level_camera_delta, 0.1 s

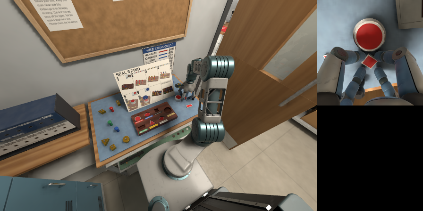R 225 659 607, 0 100 0, 56 0 83, 34, tips 0 -26 157, 26 0 157, 0 26 158, -26 0 158. Base. Head -26 52. Camera 694, 0 79 61, 100 0 0

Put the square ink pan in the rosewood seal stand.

R500504500501500500501t500500500i500500500m500500500r499500500 B500500500
